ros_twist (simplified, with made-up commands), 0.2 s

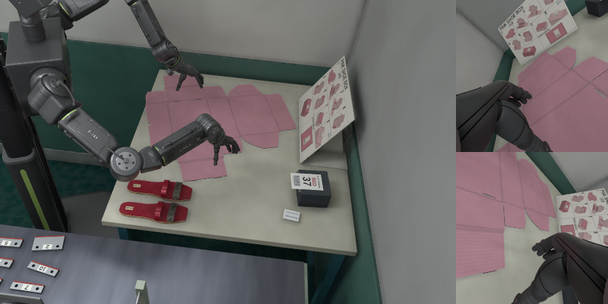R 610 -309 920, 2 -24 -97, 79 60 -14, 81, tips 13 -10 103, 18 89 104, 3 90 105, -11 90 102, -24 88 86. L 566 42 985, 0 0 -100, -100 0 0, 81, tips 13 10 103, 18 -89 104, 3 -90 105, -11 -90 102, -24 -88 86. Base. Camera 248 -1333 2045, 24 66 -71, 95 -29 6

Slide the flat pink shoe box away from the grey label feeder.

right_twist: {linear: {x: 0.056, y: 0.143, z: 0.090}, angular: {x: -0.01, y: -0.06, z: 0.65}}
right_gripper: {position: 0.081}
right_thumb: {thumb_x: 0.000, thumb_y: 0.000, thumb_z: 0.000}
right_index: {index_x: 0.000, index_y: 0.000, index_z: 0.000}
right_middle: {middle_x: 0.000, middle_y: 0.000, middle_z: 0.000}
right_ring: {ring_x: 0.000, ring_y: 0.000, ring_z: 0.000}
right_little: {little_x: 0.000, little_y: 0.000, little_z: 0.000}
left_twist: {linear: {x: 0.000, y: 0.000, z: 0.000}, angular: {x: 0.00, y: 0.00, z: 0.00}}
left_gripper: {position: 0.081}
left_thumb: {thumb_x: 0.000, thumb_y: 0.000, thumb_z: 0.000}
left_index: {index_x: 0.000, index_y: 0.000, index_z: 0.000}
left_middle: {middle_x: 0.000, middle_y: 0.000, middle_z: 0.000}
left_ring: {ring_x: 0.000, ring_y: 0.000, ring_z: 0.000}
left_little: {little_x: 0.000, little_y: 0.000, little_z: 0.000}
cmd_vel: {linear: {x: 0.000, y: 0.000}, angular: {z: 0.00}}
